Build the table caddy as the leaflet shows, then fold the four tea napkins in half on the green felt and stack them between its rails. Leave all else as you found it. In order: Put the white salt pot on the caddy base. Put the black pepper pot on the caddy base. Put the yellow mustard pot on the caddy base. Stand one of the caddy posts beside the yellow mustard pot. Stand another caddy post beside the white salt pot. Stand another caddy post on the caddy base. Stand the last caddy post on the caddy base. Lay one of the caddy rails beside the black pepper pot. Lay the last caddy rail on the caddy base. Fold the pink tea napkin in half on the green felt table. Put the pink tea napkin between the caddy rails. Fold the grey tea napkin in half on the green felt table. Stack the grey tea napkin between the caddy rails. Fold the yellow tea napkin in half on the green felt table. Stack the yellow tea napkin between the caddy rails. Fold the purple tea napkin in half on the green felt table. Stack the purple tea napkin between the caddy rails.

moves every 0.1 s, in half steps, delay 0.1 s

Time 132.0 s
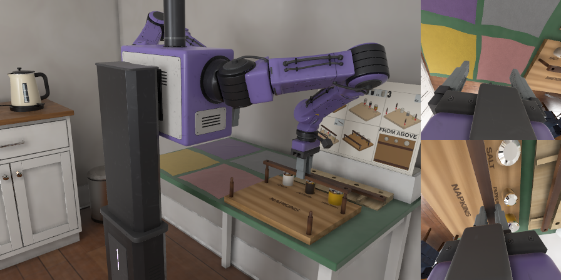C517 R580618529500600500575500566021e590519459 L517591606500600500566500424094e447495627

R498508500
R498508500
R500508500
R500508500
R500510500
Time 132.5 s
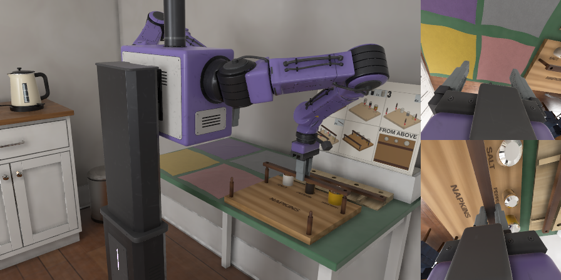C517 R580620529500600500575500566021e590519459 L517591606500600500565500424094e447495627

R500510500
R500510500
R500510500
R498510500
R500510500
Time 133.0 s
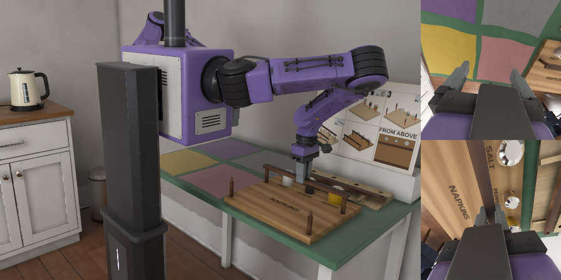C517 R580622530500600500575500566021e590520460 L517591606500600500565500424094e447495627

R500510498
R500500500
hold
hold
hold
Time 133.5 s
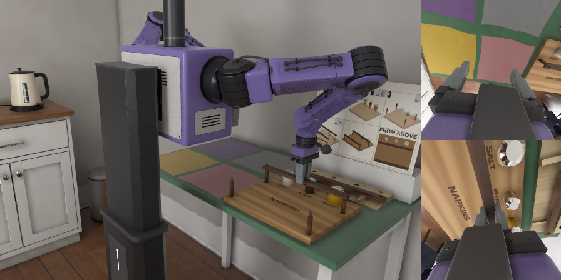C517 R579623530500600500575500566021e590520461 L517591606500600500565500424094e447495627

R500500498
hold
hold
R500502500
R500504500
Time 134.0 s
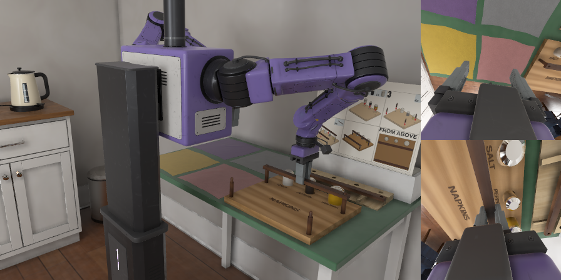C517 R580623529500600500575500566021e590520461 L517591606500600500565500424094e447495627

hold
hold
R500506498
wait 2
R500500500500500500510
R500500500498500500500
hold
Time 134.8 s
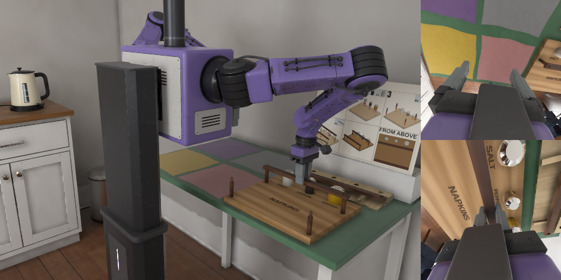C517 R579623529500600500575500566031e590520461 L517591606500600500566500424094e447495627

hold
hold
R500492500
R500486500
R500476500
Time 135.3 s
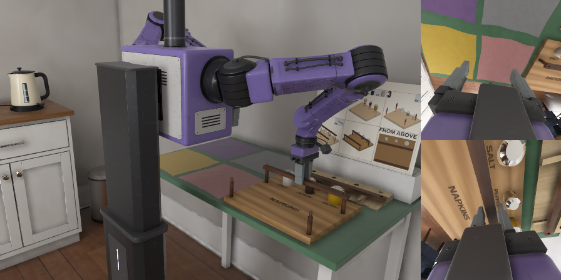C517 R579622529500600499575500566031e590520461 L517591606500600500565500424094e447495627

R502470500
R508464504
R518464509
R533470518
R547478526500498502500
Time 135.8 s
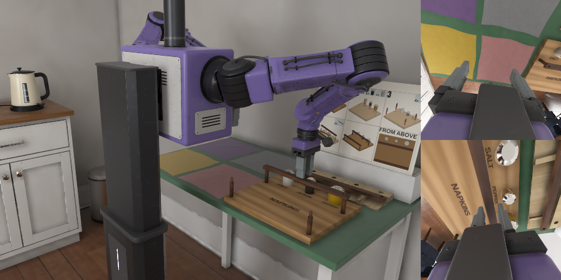C517 R581616530500600500575500566031e589517459 L517591606500600500566500424094e447495627

R562488533e503502522
R572494540500496500500e505510528
R580500544e506512536
R583502546e506516542
R582504544502498500500
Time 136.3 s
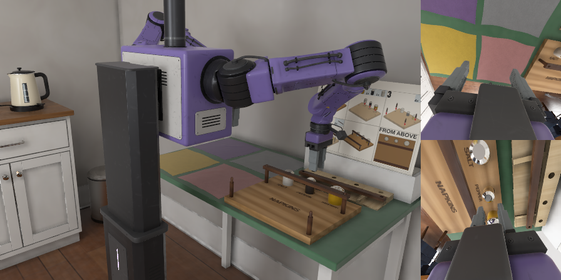C517 R594613537500600499574501567031e590517464 L517591606500600500565500424094e447495627

R578508542502496500500
R572514542
R564522541
R556530539
R548536536
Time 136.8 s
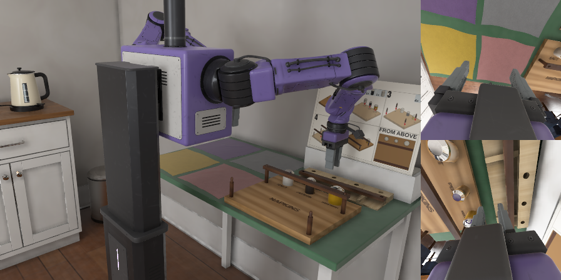C517 R611615547499600500573501569031e591522475 L517591606500600500565500424094e447495627

R540540532
R534540528
R525540523
R519540515
R513538509e495534516
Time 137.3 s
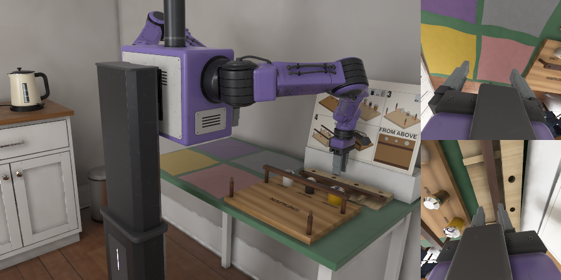C517 R619624554499600500573501569031e590529486 L517591606500600500565500424094e447495627

R506536506
R504530502
R502526500
R500518500
R498514500
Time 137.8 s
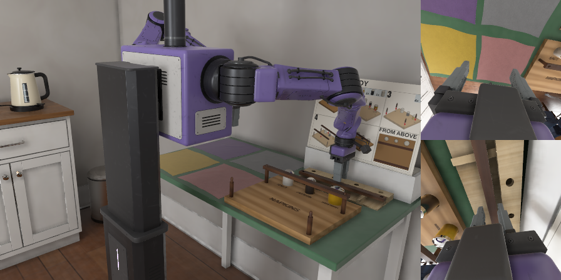C517 R621631555500600500573500569031e589535489 L517591606500600500565500424094e447495627

hold
R500504500
hold
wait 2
R500502500
R500506500
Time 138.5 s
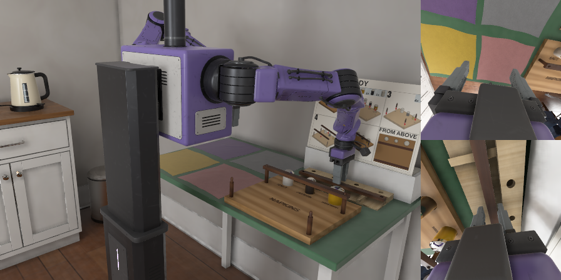C517 R621633555500600500573500569031e589536490 L517591606500600500566500424094e447495627

R500510500
R500512500
R500512500
R500512500
R500512500
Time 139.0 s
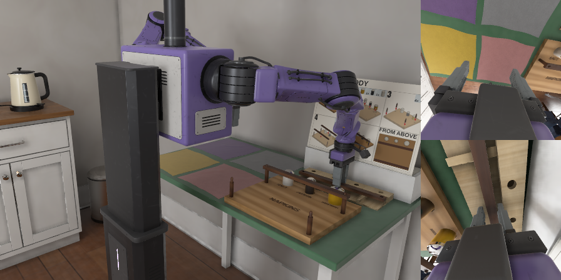C517 R621635555500600500573500569031e588538490 L517591606500600500565500424094e447495627

R500512500
R500510500
hold
hold
hold
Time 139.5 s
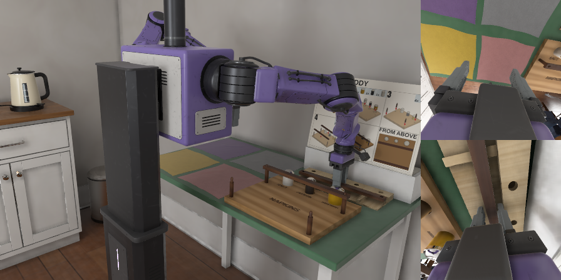C517 R621637555500600500573500569031e588539491 L517591606500600500565500424094e447495627

R500500500500500500495
R502500502500500500469
hold
hold
hold
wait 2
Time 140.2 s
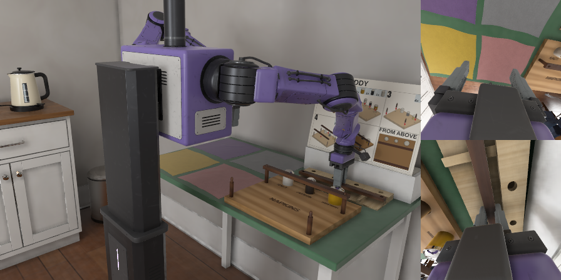C517 R621637556500600500573500569021e588539492 L517591606500600500565500424094e447495627

R500496500
R500492500
R500484500
R500476498
R498466498
R498456498
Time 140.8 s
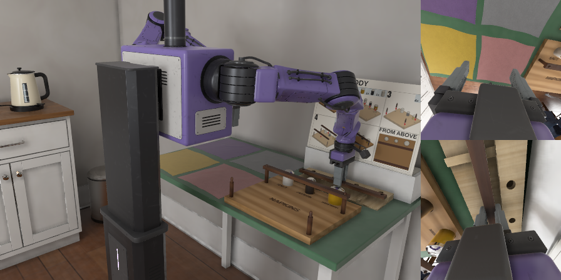C517 R621635555500600500573500569021e588538491 L517591606500600500566500424094e447495627

R496448498
R496442496
R496436496e507468476
R494434494
R490436495
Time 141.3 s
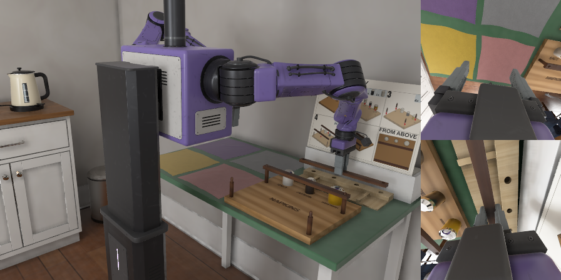C517 R621623555500600500573500569021e590530487 L517591606500600500566500424094e447495627

R482440495
R470450496498496502500
R458460494498494502500
R446472495500490500500
R436482495500488500500
